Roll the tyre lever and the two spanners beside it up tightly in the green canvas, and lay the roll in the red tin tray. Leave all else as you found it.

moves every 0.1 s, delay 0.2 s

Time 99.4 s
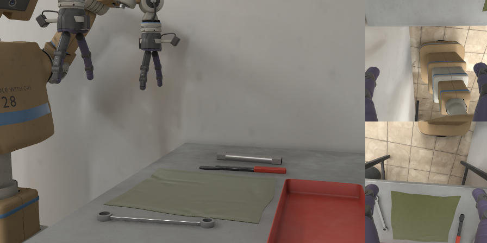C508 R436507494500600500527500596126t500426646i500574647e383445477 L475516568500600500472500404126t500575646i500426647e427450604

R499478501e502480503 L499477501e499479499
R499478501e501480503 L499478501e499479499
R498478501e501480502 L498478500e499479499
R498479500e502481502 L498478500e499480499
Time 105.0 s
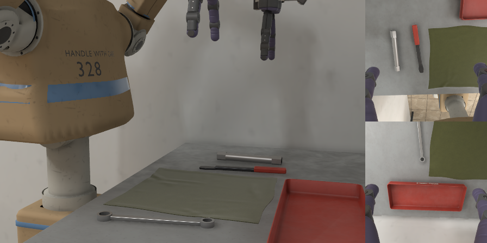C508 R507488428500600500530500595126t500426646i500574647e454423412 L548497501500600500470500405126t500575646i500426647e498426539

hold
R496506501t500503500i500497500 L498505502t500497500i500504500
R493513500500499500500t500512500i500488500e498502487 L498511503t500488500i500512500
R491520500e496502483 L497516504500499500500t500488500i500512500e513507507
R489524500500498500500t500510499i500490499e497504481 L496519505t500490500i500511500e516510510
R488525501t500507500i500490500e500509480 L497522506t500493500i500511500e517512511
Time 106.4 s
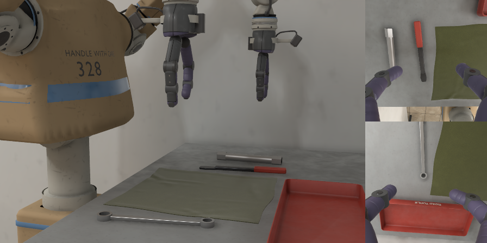C508 R496516428500600500524500597068t500452646i500537639e455431394 L546521507500600500472500404071t500548646i500461647e512435551

R488526501t500509489i500490498 L497524507t500492500i500506500
R488527501500498500500t500511488i500494499 L497524507500499500500t500489500i500506500
R488527500t500510492i500495500 L497523506500499500500t500488500
R488526500500498500500t500507496 L497521506500499500500t500495499i500502499
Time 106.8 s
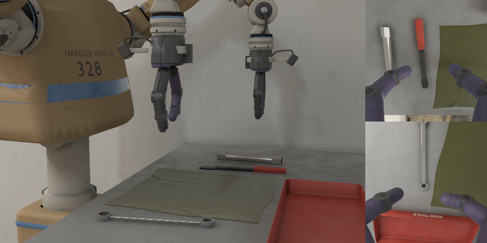C508 R491528428500600500522500598044t500464636i500524631e457437389 L545532509500600500474500403049t500538646i500472647e517442555

R489525501t500505499 L497519505t500492498i500515496
R490522501500499500500t500505499 L497517505500499500500t500495500i500501500
R491520500500499500500t500506500 L497516505t500492498i500510497
R492516500 L498513504t500499501i500494502
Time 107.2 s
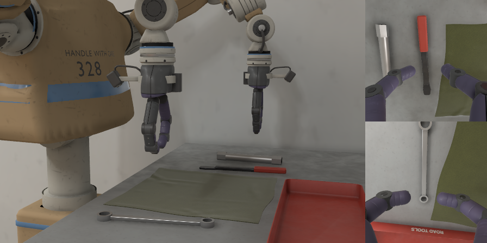C508 R487540428500600500520500598031t500473630i500521631e461443387 L544541512500600500475500403030t500527645i500481645e520447557

R493513500500499499500 L498511503
R494510501 L498508503500499499500i500493502
R495507501500499500500 L498505502
L498502501e503507501
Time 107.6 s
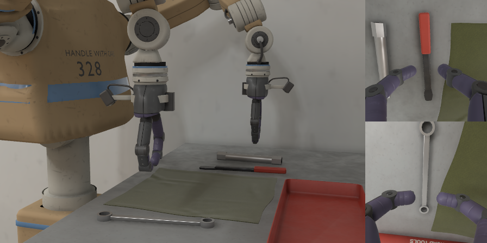C508 R484547428500600500518500598026t500479630i500521631e464448386 L544547513500600500476500403030t500525646i500478647e522451557

R499500500
L499499501
hold
hold
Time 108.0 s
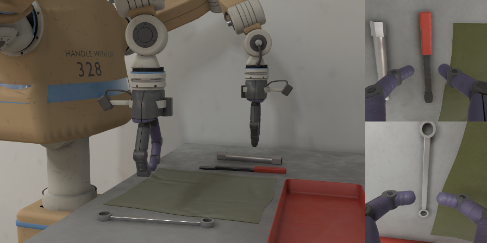C508 R483548428500600500517500598026t500479630i500521631e465450386 L543549513500600500477500403032t500525646i500476647e523453558

hold
R498498501 L498498500
L498497501
hold
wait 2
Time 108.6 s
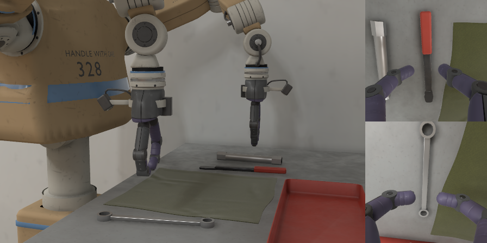C508 R483548428500600500517500598026t500479630i500521631e465450386 L543548513500600500477500403032t500525646i500476647e523452558

R499510500 L499508500
R499522500 L499518499
R500530500 L500525499
R500533500 L500526499e509525498
R499530500 L500523500
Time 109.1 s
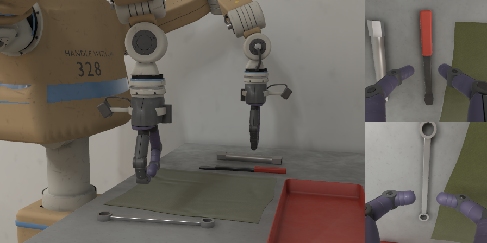C508 R483553428500600500518500598026t500479630i500521631e467453386 L543552513500600500477500403032t500525646i500476647e524455558

R499525500e509518503 L499519500
R499518500 L499514500
R499511500 L499510500
R499505500 L499504500
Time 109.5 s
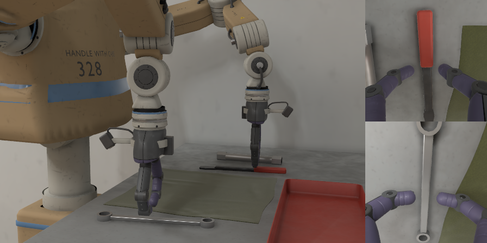C508 R483566428500600500517500598026t500479630i500521631e473463387 L544563513500600500477500403032t500525646i500476647e527463556

hold
hold
hold
R499499501
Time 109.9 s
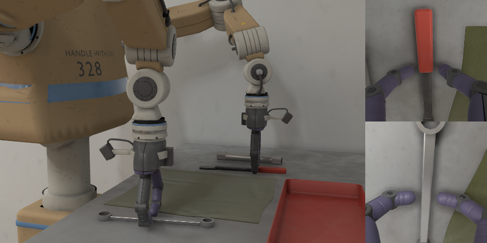C508 R484570428500600500517500598026t500479630i500521631e474466387 L544566513500600500477500403032t500525646i500476647e527465556

L499499501
R499500500 L499500501
R499500500 L499500500500501500500
L499500500
R499500501
L499500501
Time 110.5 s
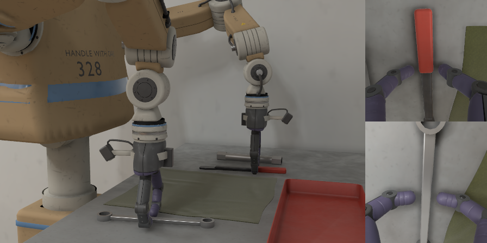C508 R484570428500600500517500598026t500479630i500521631e474466387 L544566513500600500476500403033t500525646i500476647e527466556

hold
R499499500
hold
Li500499500
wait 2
Rt500499500
Lt500500499
R499500501
hold
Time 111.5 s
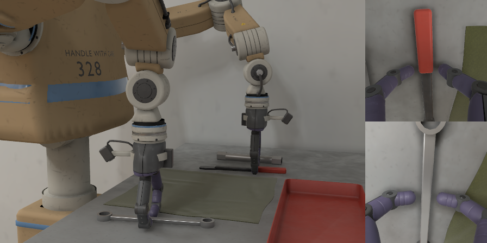C508 R483570428500600500517500598026t500478630i500521631e474466387 L544566513500600500476500403033t500525646i500476646e528466556

hold
Ri500501500 Lt500500501
Rt500501500
hold
Ri500501501
Li500498500
Lt500501500
Li500498501
Rt500500501
Rt500504501i500496501 Lt500495500i500504500
Lt500495500i500505500
Rt500504500i500495500 Lt500495500
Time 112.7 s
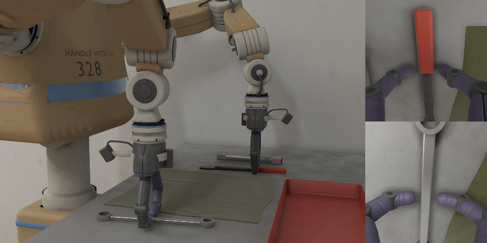C508 R483571428500600500517500598025t500479630i500521630e474466387 L544566513500600500476500403033t500525646i500475646e528466556

Rt500503500i500495500 Lt500495500i500505500
Rt500503500i500495500 Lt500495500i500505500
R499499500i500495500 Lt500495500
Rt500503500i500495500 Lt500495500i500505500
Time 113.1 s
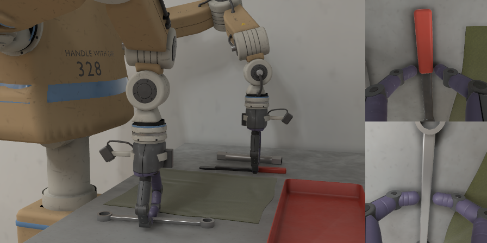C508 R483571428500600500517500598014t500484630i500515630e474466387 L544566513500600500476500403021t500518646i500480646e528466556

Rt500503500i500500501 Lt500499500i500501500
Rt500500499i500498499 Lt500495498i500508497
R499500501t500502498i500494497 Lt500491496i500514494
Rt500505496i500490494 Lt500488495i500517493
Ri500490494
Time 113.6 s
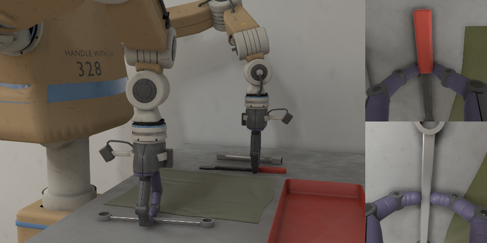C508 R483571428500600500517500598009t500486630i500512631e474466387 L544566513500600500476500403016t500516646i500483646e528466556

R499499500t500507497i500490495 Lt500488495i500517493
hold
hold
R499500501t500506497
hold
L499500500
hold
hold
R499499500
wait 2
R499497501 L499497501
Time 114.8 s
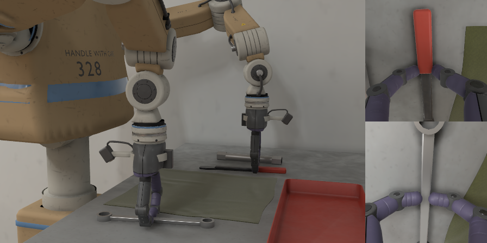C508 R483571428500600500517500598007t500487629i500510630e474467387 L544566513500600500476500403014t500515645i500484646e528466556

R499493501 L499494501
R499489501 L499489500
R499486500 L498485500
R499476500 L498476500500499500500
R500467502500499500500 L498469500500497500500
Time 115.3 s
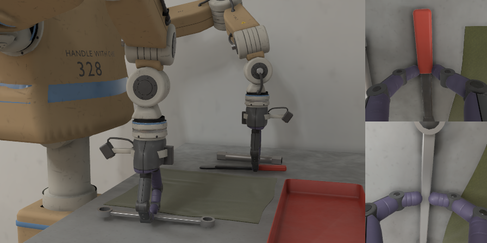C508 R484569428500600500518500598007t500487629i500510630e473465387 L544564513500600500476500403014t500515645i500484646e527465556

R504467510500492500500 L496470502500490501500
R509473518500484499500 L493476503500483501500
R513486523500479499500 L492487504499480501500
R514496525500477499500e512496523 L493494504499478501500
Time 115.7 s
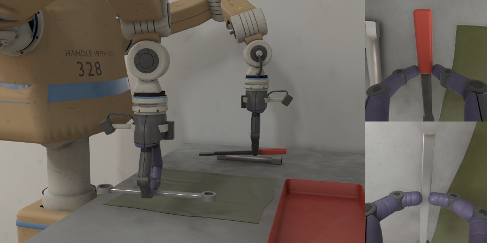C508 R484557429500600500513500599007t500487629i500510630e470456387 L543554513500600500483500401014t500515645i500484646e525458559

R515501526500476499500e514500525 L492497504500478501500
R515501526501476499500e513503525 L491497504500478501500
R514501525501476499500e511503523 L491497503500478501500
R514501525501476499500 L492497503500478501500
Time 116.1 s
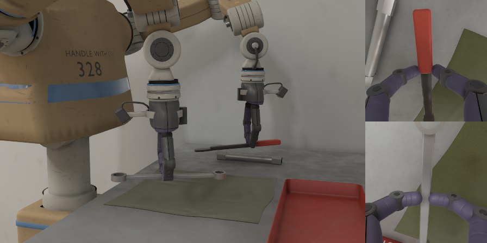C508 R491554440501600500480500598007t500487629i500510630e475453397 L540550514499600499514499401014t500515645i500484646e525458562

R514501525501477499500 L492497503500478501500
R514501525501477499500 L492497504500477501500
R514501525501476498500 L491497503500478501500
R514502525501476498500 L491497503500478501500
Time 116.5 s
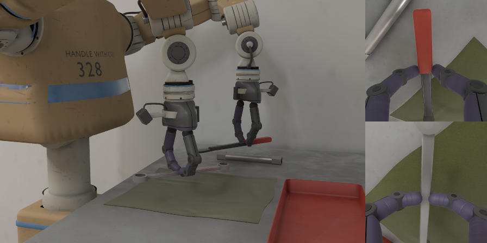C508 R497555451501600502447499585007t500487629i500510630e479455407 L537550516498600498545499411014t500515645i500484646e525459565

R514502524501477499500 L491496503499478501500
R514502524500477499500 L491496503499478501500e499499506
R514504524500477498500 L492497503500479501500
R513508522501478498500 L492497502500479501500
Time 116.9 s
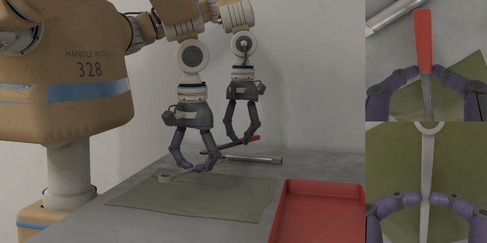C508 R504557462501600504421499561007t500487629i500510630e482456418 L534549517498600497572499431014t500515645i500484646e526460569

R508518514501485499500 L493497502500482500500
R503527506501493499500 L494497501500485500500
R500525501e507526502 L495497500500489501500
R499517500e505521499 L496497500500493501500
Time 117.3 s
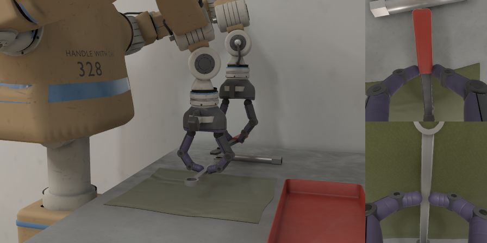C508 R510562471501600505406499535007t500487629i500510630e484460428 L531549519498600496589500455014t500515645i500484646e525460571

R498507499e503513497 L497498500500496500500
R498501499e501505499
hold
hold
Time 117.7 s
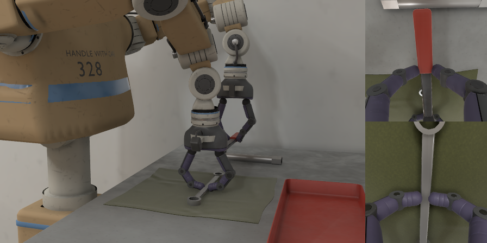C508 R510570471502600505406500533007t500487629i500510630e486469428 L530548519498600495594500467014t500515645i500484646e525460572

hold
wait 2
R499498498 L498498499
hold
hold
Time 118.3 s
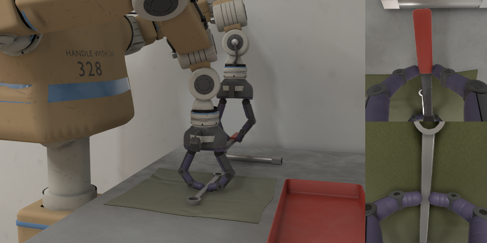C508 R510570471502600505406500534007t500487629i500510630e486468428 L530548519498600495594500467014t500515645i500484646e525460572

L499498499
hold
R498499500t500503499i500494497
R498498500t500500499i500499500
Rt500498500i500502500
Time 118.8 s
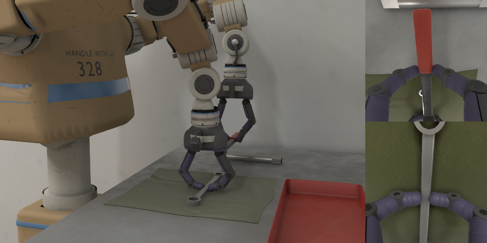C508 R510570471502600505406500534007t500487629i500510630e486468427 L530548519498600495594500467014t500515645i500484646e525460572

R499497499t500496500i500504500
R499496499t500491501i500510499
R498496499t500493500i500509500
R498489499500499500500t500496500
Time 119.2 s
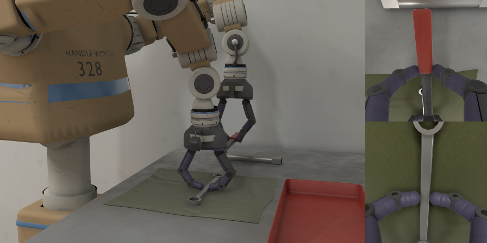C508 R510569471502600505406500534013t500483630i500513630e486468428 L530548519498600495594500467014t500515645i500484646e525460572

R499476499
R501468495499494500500t500501500 L496497495
R504468487497486499500t500501500 L493497487
R507477481495479498500 L489498478
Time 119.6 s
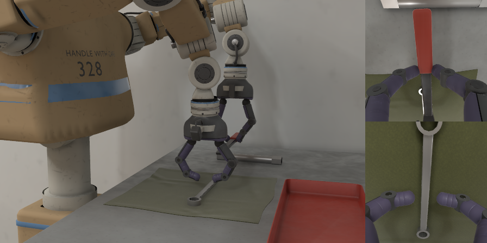C508 R510563471502600505405500532027t500478630i500521630e485465427 L530548519498600495594500467014t500515645i500484646e525460572

R509487478495475497500 L486499471
R510494477495473497500 L485498467
R510497477494473498500 L484498466
R510497477494473497500e499497497 L484498467
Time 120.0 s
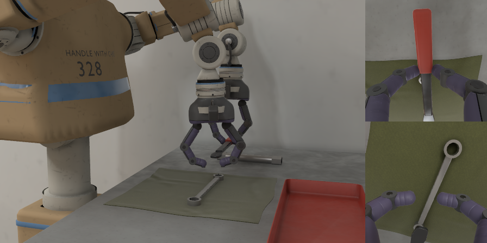C508 R514555463504600500400504500026t500479630i500521630e482456425 L526548509498600496594500467014t500515645i500484646e526460564

R509497478494473497500e499498493 L484498467
R509497477494473497500 L484498466
R510497477494473497500e498498491 L484498466
R510497478495474497500e499501488 L485502469
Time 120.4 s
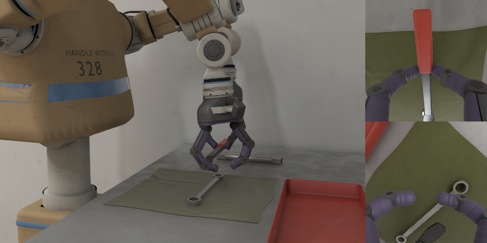C508 R519554453509599494408506460026t500479630i500521630e481453423 L520548494498600496594500467014t500515645i500484646e525460549

R509497477495473498500e498500487 L486509471
R509497477495473497500e498500485 L489515478
R509497479494474497500e498502483 L494521490
R509497481495476497500e499505483 L498522497
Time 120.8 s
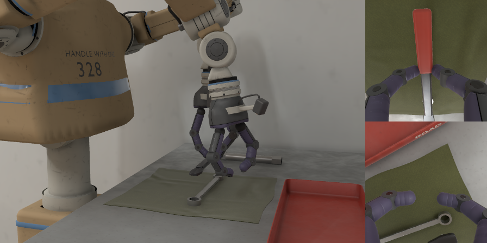C508 R524553443516598492431505428026t500479630i500521630e480452418 L514551481498600496594500467014t500515645i500484646e522462535

R507497484495479498500e498503485 L499520501
R505497487496484498500 L499514501
R503498491498489499500 L498509501
R502498495499494499500 L499505501
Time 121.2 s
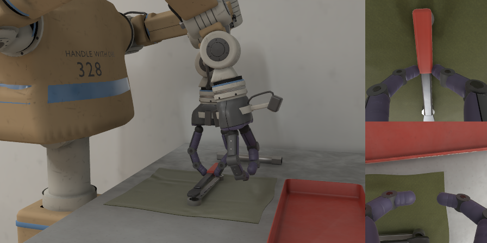C508 R528553435522597491459501409026t500479630i500521630e479452411 L513561479498600496594501467014t500515645i500484646e522469531

L499501501
hold
R499499501500500500500
hold
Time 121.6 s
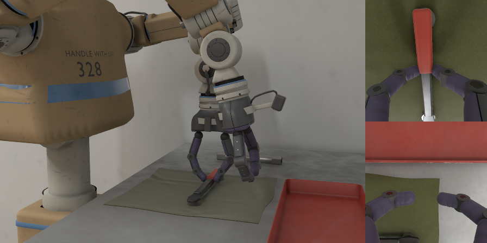C508 R529552433524597492466500406026t500479630i500521630e478452409 L513563479498600495594500467014t500515645i500484646e522471531

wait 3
R498498502 L500498502
hold
R499499501
hold
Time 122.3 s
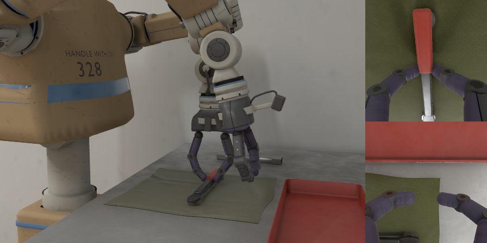C508 R529552433524597492466500406026t500479630i500521630e478452409 L513563480498600495594500467014t500515645i500484646e522471531

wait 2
Rt500494506i500506506
Rt500480514i500522515
Rt500462516i500540516
Rt500458510i500544509
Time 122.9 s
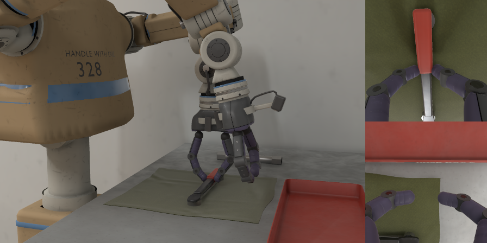C508 R529552433524597492466500406033t500475634i500525634e478452409 L514563480498600495594500467014t500515645i500484646e522471531

Rt500472503
Rt500483498i500516498
hold
Rt500496499
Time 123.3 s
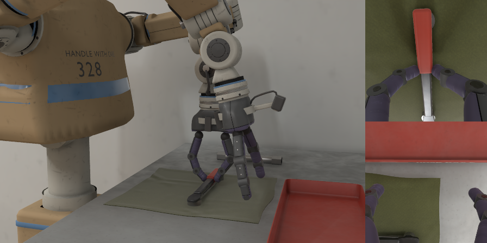C508 R529552433524597492466500406123t500431647i500570647e478452409 L514563480498600495594500467014t500515645i500484646e522471531

Rt500505500i500494500 L499499501t500492497i500513495
Rt500513500i500487500 L499498501t500497499i500505498
Rt500512500i500488500 Lt500501500i500499500
Rt500509500i500489500 L499496501t500503500i500497500
